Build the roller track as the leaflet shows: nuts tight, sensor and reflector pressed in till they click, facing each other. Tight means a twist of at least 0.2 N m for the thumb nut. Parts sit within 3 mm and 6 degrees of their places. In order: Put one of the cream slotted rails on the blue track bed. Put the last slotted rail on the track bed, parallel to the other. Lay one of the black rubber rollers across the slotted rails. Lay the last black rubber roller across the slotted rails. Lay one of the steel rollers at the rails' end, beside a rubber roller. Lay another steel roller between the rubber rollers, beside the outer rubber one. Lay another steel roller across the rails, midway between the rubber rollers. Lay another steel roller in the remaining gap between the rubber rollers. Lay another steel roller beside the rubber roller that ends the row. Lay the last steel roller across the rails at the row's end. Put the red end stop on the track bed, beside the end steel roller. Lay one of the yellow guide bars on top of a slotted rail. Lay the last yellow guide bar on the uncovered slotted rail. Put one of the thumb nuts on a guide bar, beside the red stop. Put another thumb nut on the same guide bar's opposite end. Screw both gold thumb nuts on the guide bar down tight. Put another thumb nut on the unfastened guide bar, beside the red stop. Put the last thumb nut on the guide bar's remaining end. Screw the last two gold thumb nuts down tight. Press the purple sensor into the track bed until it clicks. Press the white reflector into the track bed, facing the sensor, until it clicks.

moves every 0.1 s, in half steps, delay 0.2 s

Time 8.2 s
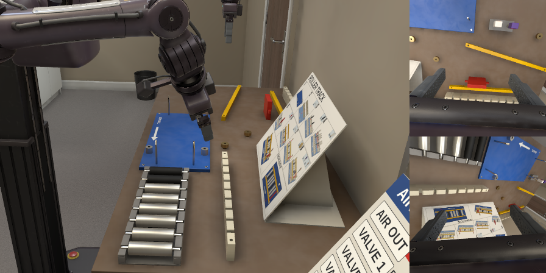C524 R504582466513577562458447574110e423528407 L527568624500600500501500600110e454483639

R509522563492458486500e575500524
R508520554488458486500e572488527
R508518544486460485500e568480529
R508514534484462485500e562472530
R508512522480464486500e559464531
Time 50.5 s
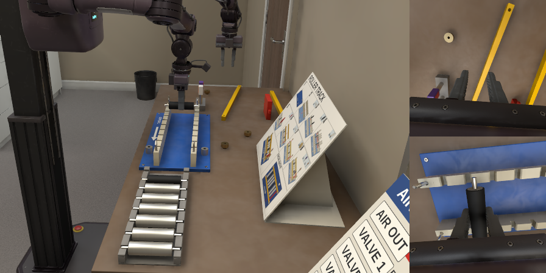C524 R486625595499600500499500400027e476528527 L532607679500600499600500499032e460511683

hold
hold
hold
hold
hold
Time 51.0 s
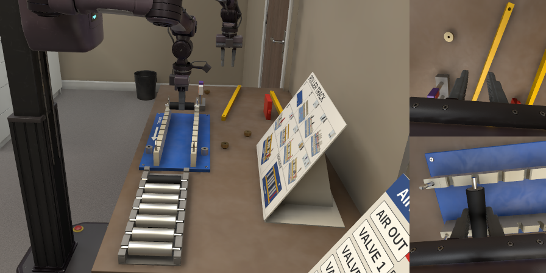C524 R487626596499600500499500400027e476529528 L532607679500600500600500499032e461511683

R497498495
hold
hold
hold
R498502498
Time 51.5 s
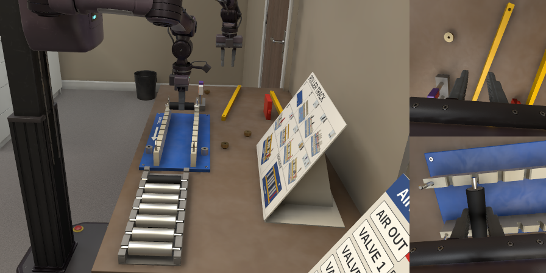C524 R486626596499600500499500400027e476529528 L532607679500600500600500499032e461511683

R499506496500500498500
R499506496
R498508498
R498514498
R498520500
R498522500
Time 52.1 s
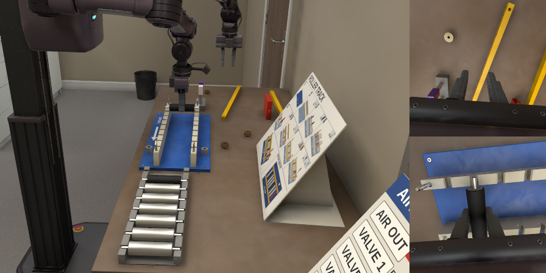C524 R487628595500600500499500400027e476530528 L532607679500600500600500499032e461511683

R498520498
R498512498
hold
R496498497
hold
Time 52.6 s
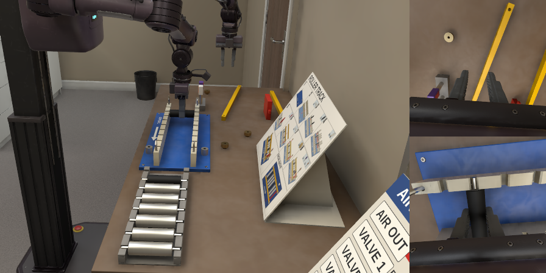C524 R487633596500600500499500400027e476533529 L532607679500600500600500499032e461511683

R498498498500500500510
R498498498500500500506
hold
hold
hold
hold
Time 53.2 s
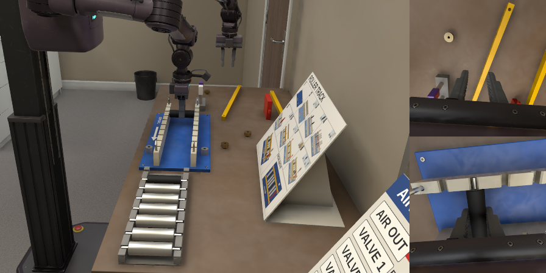C524 R487633596500600500499500400037e476533529 L532607679500600500600500499032e461511683

hold
hold
R496472497
R497444493500500500504
R496438465
R494446434
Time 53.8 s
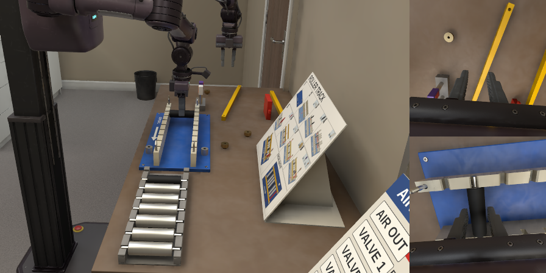C524 R487627595500600500499500400033e476530527 L532607679500600500600500499032e461511683

R494470409
R493494395
R492506389e482490409
R492506391
R491506393
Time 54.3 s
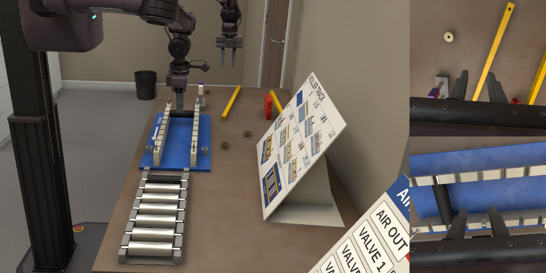C524 R485621571500600500499500400037e473524503 L532607679500600500600500499032e461511683

R491506393
R492506391
R494506391
R494506391e444490429
R491506393
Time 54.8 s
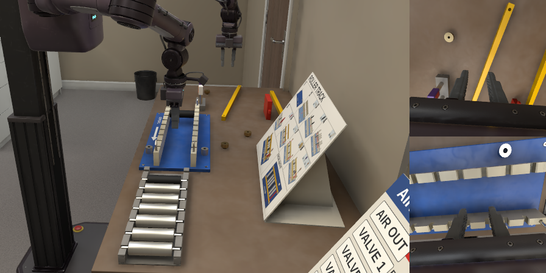C524 R484623541500600500499501400037e460523478 L532607679500600500600500499032e461512683

R491504393
R492506391
R494506391
R493508393
R493510395
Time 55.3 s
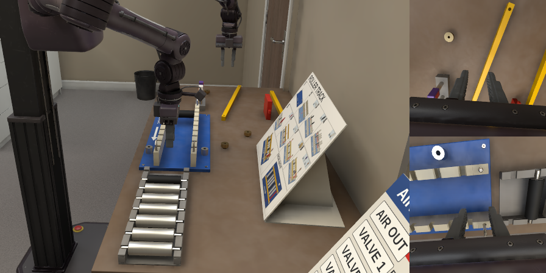C524 R482624511500600501499501400037e440522460 L532607679500600500600500499032e461511683

R492512399
R495510418
R494508442
R497504471
hold
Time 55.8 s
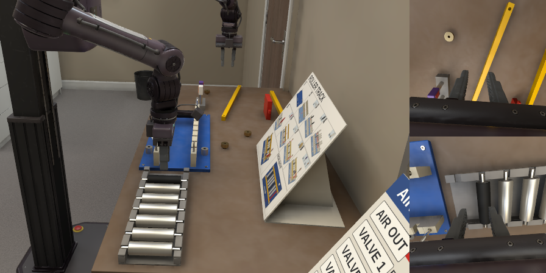C524 R480628487500600501499501400037e424523453 L531607678500600500600500499032e461511683

hold
R498498502
hold
hold
hold
R500498502
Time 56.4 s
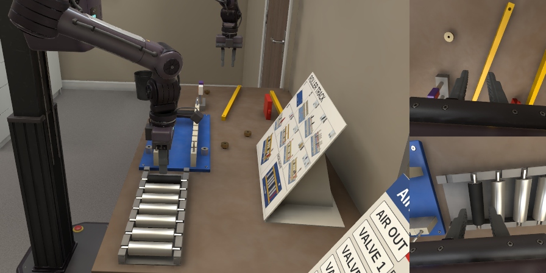C524 R480628486500600500499500400037e424523453 L532607679500600500600500499032e461511683

hold
hold
hold
R498514502
R498530502
R496534501
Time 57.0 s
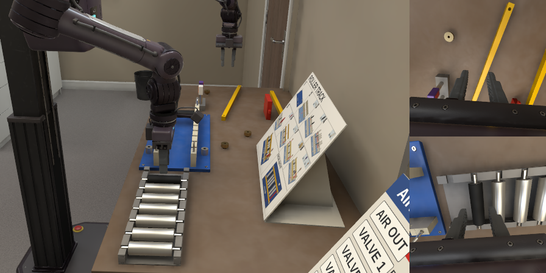C524 R481629486500600500499500400037e424523453 L532607679500600500600500499032e461511683

R498534502
R498532500
R496526499
R496514501
hold
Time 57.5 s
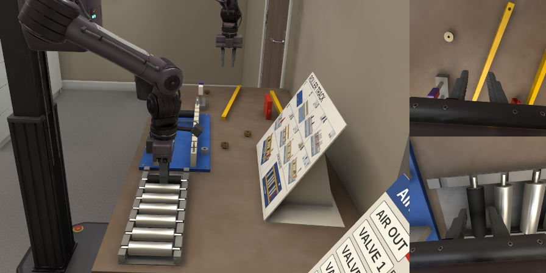C524 R480638486500600500499500400037e428526454 L532607679500600500600500499032e461511683

hold
R498498500500500500463
hold
hold
hold
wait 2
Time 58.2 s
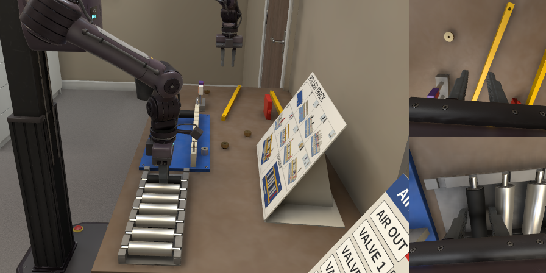C524 R480639486500600500499500400028e428526454 L532607679500600500600500499032e461511683

hold
hold
R498472500
R499444504
R500424524
R501420549
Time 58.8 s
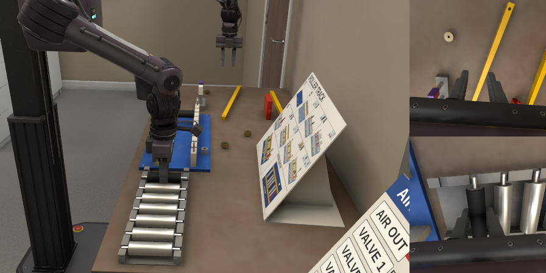C524 R481633487500600501499501400027e426525453 L532607678500600500600500499032e461511683

R505432574
R505450592
R506464599
R506474603e580486543 Le505504493
R505492605e584490552
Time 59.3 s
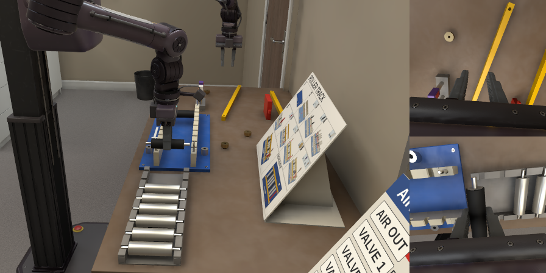C524 R482617507500600500499500400027e435521457 L532607679500600500600500499032e461511683

R505504605e585502560
R506514603e583512570
R506522603e578514575
R506526601e573518580
R505524596
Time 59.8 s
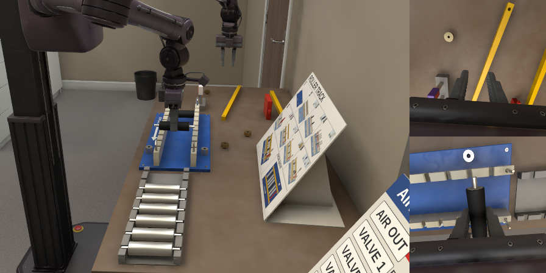C524 R485619536500600500499500400027e457522474 L532607679500600500600500499032e461511683

R502522576
R501522549
R500514522
hold
R496498497
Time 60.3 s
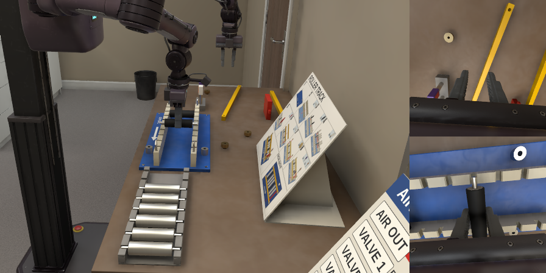C524 R486625554500600500499500400027e467527489 L532607679500600500600500499032e460511683

hold
R498498498
R498502498
R499508496
R499510496
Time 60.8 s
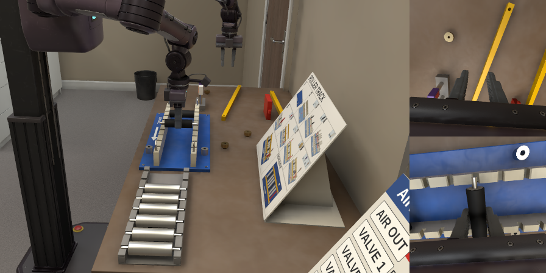C524 R486626554500600500499500400027e467527489 L532607679500600500600500499032e461511683

R498508498
R498512498
R496520497
R496524499500500498500
R498522500
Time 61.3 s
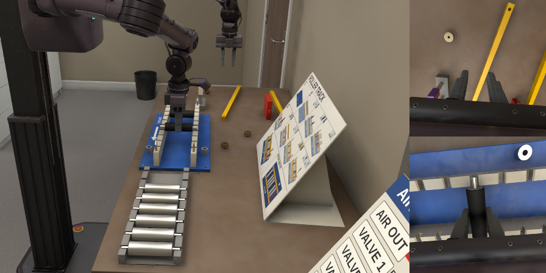C524 R486630554500600500499500400027e467529489 L532607679500600500600500499032e461511683

R498512498
hold
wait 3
R498498498500500500510
R498498498500500500506
hold
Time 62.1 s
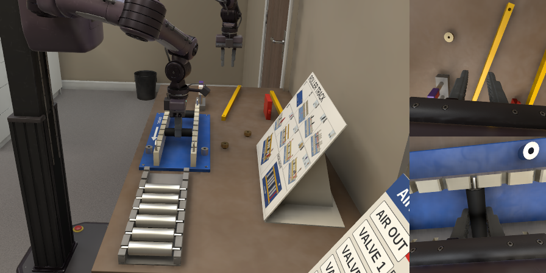C524 R486633554501600500499500400027e467531490 L532607679500600500600500499032e460511683

hold
hold
hold
hold
hold
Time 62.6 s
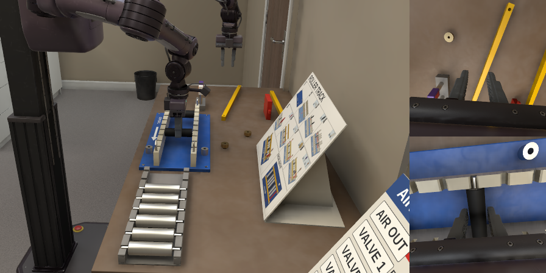C524 R486633553500600500499500400033e467531490 L532607679500600500600500499032e461511683

hold
hold
hold
R498500498
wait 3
R496474497
R497450493
R497440471
R494444444500500500504e473462450
R492470419
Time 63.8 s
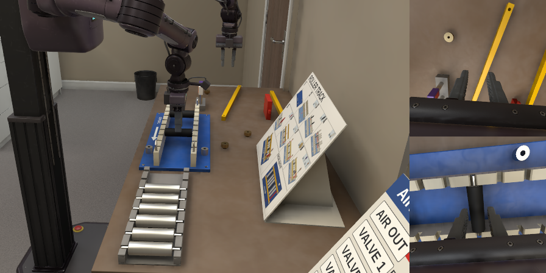C524 R486625551501600500499500400033e466526486 L532607679500600499600500499032e460511683

R491496403
R490508397
R490510399
R492510401
R492510399e439496454
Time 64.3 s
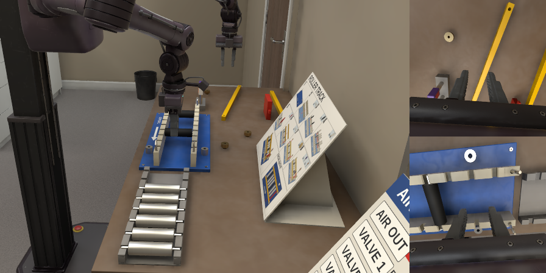C524 R484622526501600501499501400037e450523467 L532607679500600500600500499032e461512683

R492510399
R492510401
R490510399
R490510401
R492510401
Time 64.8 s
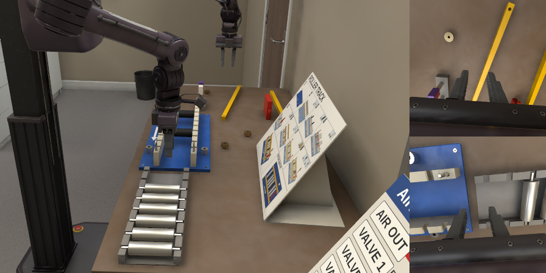C524 R482625498501600500499500400037e430523455 L532607679500600500600500499032e461511683

R493508407
R493506426
R495504448
R497502473
hold
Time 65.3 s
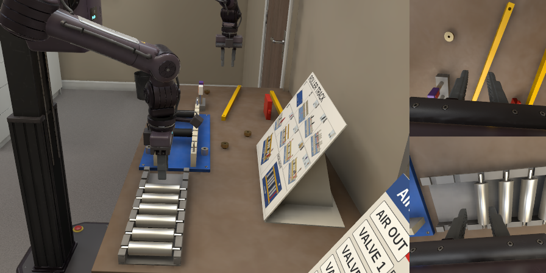C524 R480628476501600501499501400037e418524451 L532607678500600500600500499032e461511683

hold
hold
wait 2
R498496502
hold
R500498502
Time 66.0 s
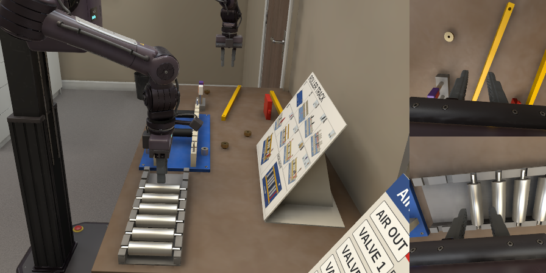C524 R480628475501600500499500400037e418524451 L532607678500600500600500499032e461511683

hold
hold
R495514503500500502500
R495530505
R497536506
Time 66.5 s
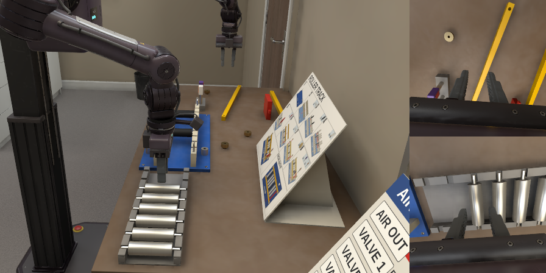C524 R481628475500600500499500400037e419525451 L532607679500600500600500499032e461511683

R500534502
R498530500e523502506
R498526502e519498506
R500514502
R498504502
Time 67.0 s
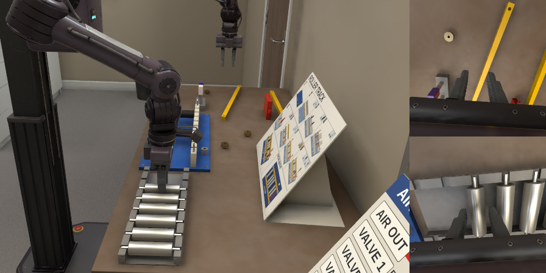C524 R480638475499600500499500400037e424526453 L532607678500600500600500499032e461511683

hold
R496498499500500500463
hold
hold
hold
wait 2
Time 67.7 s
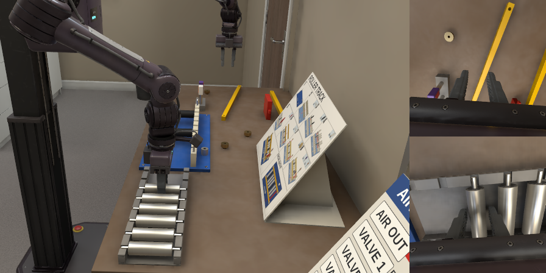C524 R480639475499600500499500400027e424526453 L532607679500600500600500499032e461511683

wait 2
R500472502
R499446506
R500428524
R499426551
R500440575
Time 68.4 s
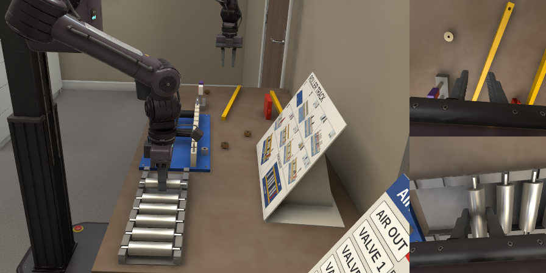C524 R480632476500600500499500400027e420524452 L532607678500600500600500499032e461511683

R503458594
R504468600
R504472602e566484526
R502478602e573482534
R502482602
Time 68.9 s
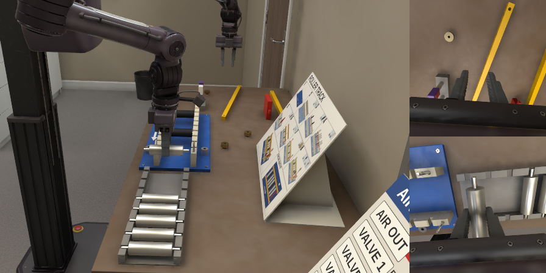C524 R482618499500600500499500400027e432521456 L532607679500600500600500499032e461511683

R501490604
R501494606
R501498604
R504498602e574500573
R502498602e569500578
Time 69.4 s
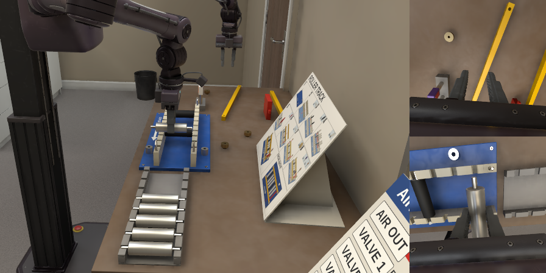C524 R483615528500600500499500400027e453520470 L532607679500600500600500499032e461511683

R501496604e565490587
R501498604e560484596
R504498602e550490593
R502498600e540502593
R502498602e534490604
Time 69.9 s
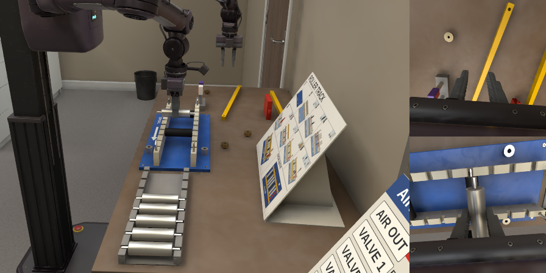C524 R484615557499600500499500400027e470518494 L532607679500600500600500499032e461511683

R502498600e526488604
R504496600e517498597
R502498602
R502500600
R501514592
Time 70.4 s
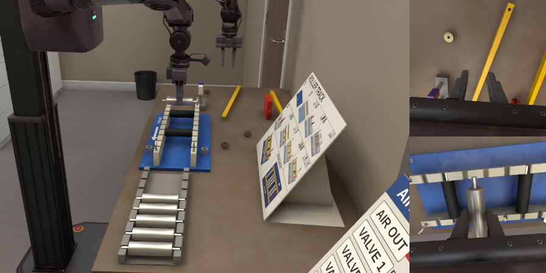C524 R486615586499600500499500400027e476517522 L532607679500600500600500499032e460512683

R500530577
R500542547
R499544518
R500526500
R499506496
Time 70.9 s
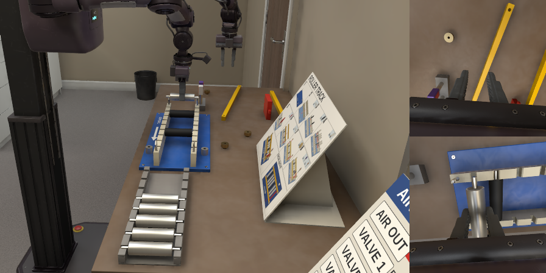C524 R486623607499600500499500400027e475525540 L532607679500600499600500499032e460512683

hold
hold
hold
hold
R497498495
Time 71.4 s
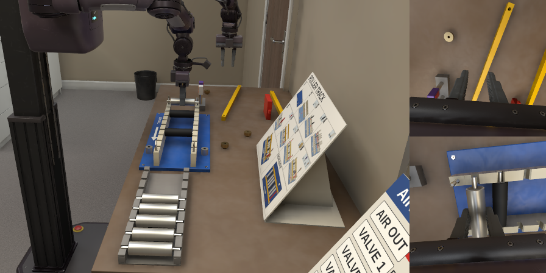C524 R487625607499600500499500400027e475525540 L532607679500600500600500499032e460512683

R497498493
hold
hold
hold
R498504498
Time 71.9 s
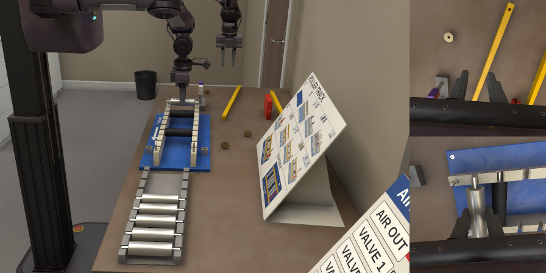C524 R487625606499600500499500400027e475525540 L532607679500600500600500499032e460512683

R498508498
R498508498
R498508498
R496514497
R496520497
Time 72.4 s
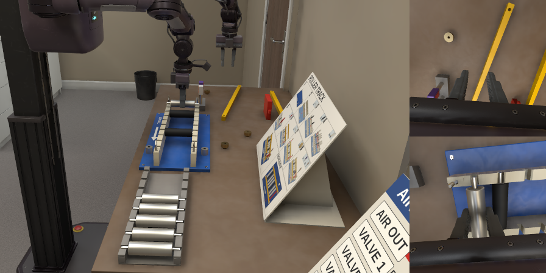C524 R487628606499600500499500400027e475527540 L532607679500600500600500499032e460512683

R498522498
R498520498
R498510498
hold
R496498497
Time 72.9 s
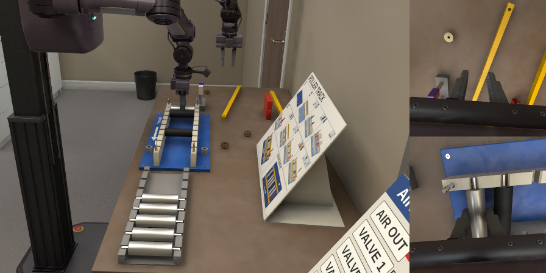C524 R487633606499600500499500400027e474530541 L532607679500600500600500499032e460512683

hold
R498498498500500500510
R498498498500500500506
hold
hold
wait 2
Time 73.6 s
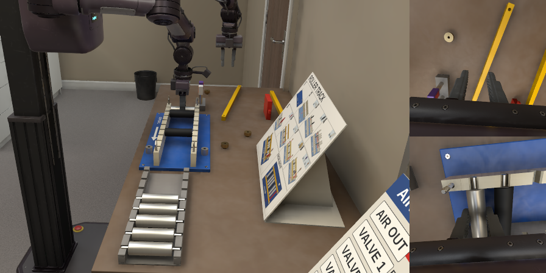C524 R487633606499600500499500400036e474530541 L532607679500600500600500499032e460512683

hold
hold
R498472498
R497446493500500500504
R496438467
R493446436e509460439 Le507504493
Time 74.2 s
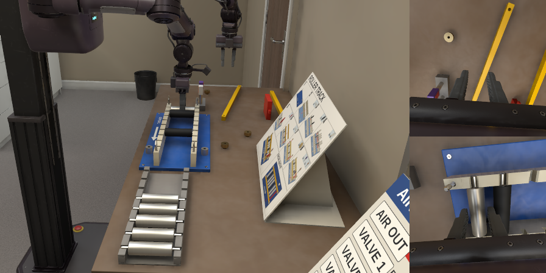C524 R487627606500600500499500400033e475526539 L532607679500600500600500499032e460512683

R494468411e506470422
R494494397e502488411
R495506393e496492410
R493506395
R493504395
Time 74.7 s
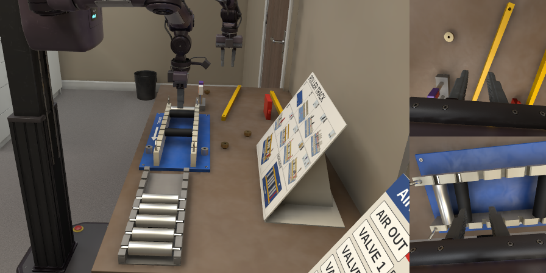C524 R486621582500600500499500400037e476519516 L532607679500600500600500499032e461512683

R493504393
R493504393
R494506391
R493506393
R493506395e453488424
